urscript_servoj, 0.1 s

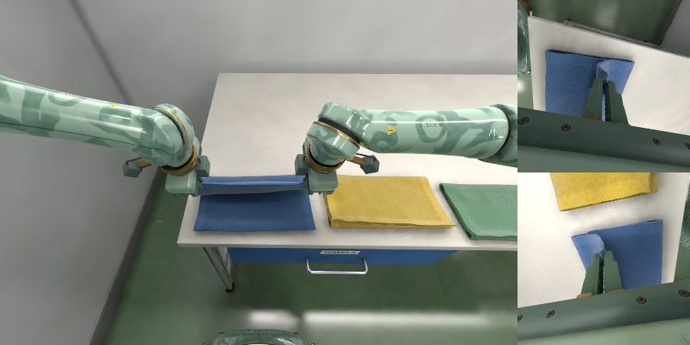R joints 92 36 -95 118 -144 99 143, 459 -119 898, 24 1 -97, -97 -2 -24, 4. L joints 110 36 -117 121 94 -79 22, 455 144 899, 25 0 -97, 97 1 25, 6. Torso joints 293. Base. Head 0 52. Camera 159 0 1321, 62 0 -79, 0 -100 0
servoj([1.5988, 0.6236, -1.6606, 2.0562, -2.5191, 1.7318, 2.4938]) # right
rq_move(245) # right
servoj([1.9180, 0.6351, -2.0359, 2.1089, 1.6431, -1.3870, 0.3889]) # left
rq_move(241) # left
set_torso([0.293])
set_base([0.000, 0.000, 0.0000])
set_head([-0.0007, 0.9076])

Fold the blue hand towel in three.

servoj([1.5700, 0.6361, -1.6891, 2.1200, -2.5989, 1.7274, 2.5590]) # right
rq_move(255) # right
servoj([1.8901, 0.6368, -2.0591, 2.1662, 1.5471, -1.3917, 0.4770]) # left
rq_move(238) # left
set_head([-0.0027, 0.9076])
